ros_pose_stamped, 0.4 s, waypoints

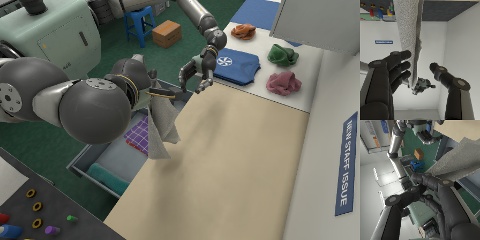R 581 -107 1302, -39 77 -50, 15 -48 -86, 0, tips 0 3 139, 23 -6 141, 0 19 150, -23 -4 141. L 612 71 1117, 2 -98 -20, 100 1 7, 37, tips 0 28 145, 23 -25 147, 0 -26 147, -23 -26 147. Base. Camera 832 -359 1592, -32 49 -81, 87 49 -4
right_pose: {position: {x: 0.5806, y: -0.1074, z: 1.3017}, orientation: {x: -0.850, y: -0.166, z: 0.136, w: 0.482}}
right_gripper: {position: 0.0000}
right_thumb: {thumb_x: 0.0000, thumb_y: 0.0034, thumb_z: 0.1393}
right_index: {index_x: 0.0230, index_y: -0.0056, index_z: 0.1408}
right_middle: {middle_x: 0.0000, middle_y: 0.0188, middle_z: 0.1498}
right_ring: {ring_x: -0.0230, ring_y: -0.0038, ring_z: 0.1411}
left_pose: {position: {x: 0.6119, y: 0.0712, z: 1.1172}, orientation: {x: 0.561, y: 0.532, z: -0.427, w: 0.468}}
left_gripper: {position: 0.0369}
left_thumb: {thumb_x: 0.0000, thumb_y: 0.0283, thumb_z: 0.1453}
left_index: {index_x: 0.0230, index_y: -0.0253, index_z: 0.1470}
left_middle: {middle_x: 0.0000, middle_y: -0.0263, middle_z: 0.1467}
left_ring: {ring_x: -0.0230, ring_y: -0.0255, ring_z: 0.1469}
base: {forward: 0.0000, left: 0.0000, turn_left: 0.000}

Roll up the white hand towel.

right_pose: {position: {x: 0.5798, y: -0.1071, z: 1.3023}, orientation: {x: -0.850, y: -0.166, z: 0.136, w: 0.482}}
right_thumb: {thumb_x: 0.0000, thumb_y: 0.0140, thumb_z: 0.1320}
right_index: {index_x: 0.0230, index_y: -0.0059, index_z: 0.1407}
right_middle: {middle_x: 0.0000, middle_y: -0.0040, middle_z: 0.1412}
right_ring: {ring_x: -0.0230, ring_y: -0.0043, ring_z: 0.1407}
left_pose: {position: {x: 0.6303, y: 0.0536, z: 1.1329}, orientation: {x: 0.627, y: 0.505, z: -0.409, w: 0.430}}
left_gripper: {position: 0.0296}
left_thumb: {thumb_x: 0.0000, thumb_y: 0.0224, thumb_z: 0.1440}
left_index: {index_x: 0.0230, index_y: -0.0213, index_z: 0.1459}
left_middle: {middle_x: 0.0000, middle_y: -0.0240, middle_z: 0.1468}
left_ring: {ring_x: -0.0230, ring_y: -0.0229, ring_z: 0.1469}
base: {forward: 0.0001, left: 0.0000, turn_left: 0.000}
